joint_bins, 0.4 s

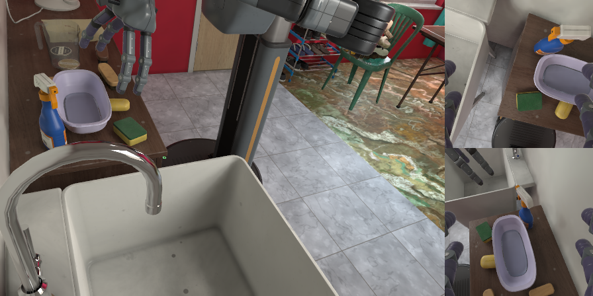R joints 49 28 -26 116 84 -88 77, 620 23 406, 14 78 -61, 98 -21 -5, 151, tips 22 -87 176, 22 87 176, -22 87 176, -22 -87 176. L joints 34 95 -22 119 -90 78 -45, 540 357 307, 38 -2 -93, 28 -95 13, 151, tips 22 88 176, 22 -88 176, -22 -88 176, -22 88 176. Torso joints 654. Camera 672 1078 699, -43 -64 -64, -89 42 18

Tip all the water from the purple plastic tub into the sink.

128 128 128 128 128 128 128 255 128 128 128 128 128 128 128 128 128 128 128 128 93 92 161 145 102 130 197 255 128 128 128 128 128 128 128 128 128 128 128 128 127
